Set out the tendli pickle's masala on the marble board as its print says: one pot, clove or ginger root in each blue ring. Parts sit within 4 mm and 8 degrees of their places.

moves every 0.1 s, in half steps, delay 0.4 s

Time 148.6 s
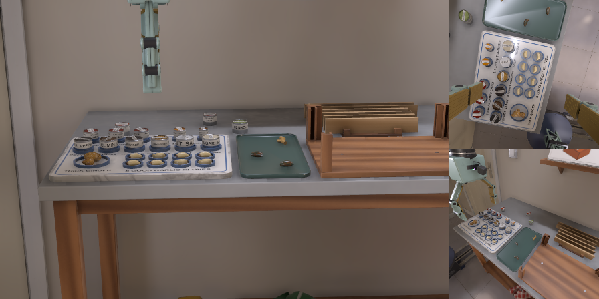C517 R462568610500600500510500400176e400392569

done
